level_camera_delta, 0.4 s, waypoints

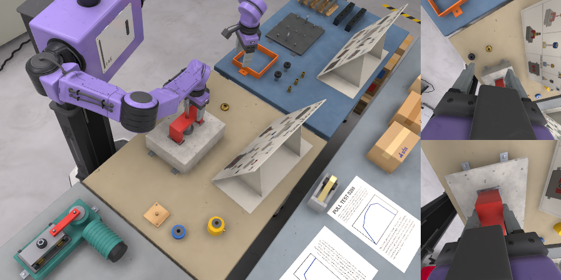R 29 1110 884, -1 100 -1, 78 0 -63, 50. L 199 955 1037, 0 100 0, 28 0 -96, 70. Base. Camera 1237, 7 82 56, 100 -8 0

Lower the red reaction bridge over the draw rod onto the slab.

R499504500500499500514 L500500500 B500500500
